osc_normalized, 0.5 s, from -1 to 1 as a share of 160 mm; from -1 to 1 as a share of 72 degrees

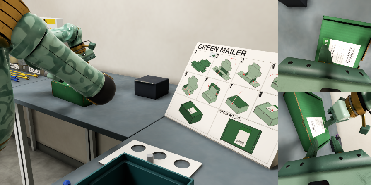R 472 7 133, 86 13 -49, 50 -6 86, 44. L 592 47 88, 21 -26 -94, -97 10 -24, 0. Base. Camera -252 -832 392, 77 56 -30, 58 -81 -1

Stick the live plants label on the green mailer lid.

[0.102, -0.679, 0.221, 0.012, 0.326, 0.002, 0.09, 0.000, 0.000, 0.000, 0.000, 0.000, 0.000, 1.00, 0.000, 0.000, 0.000]
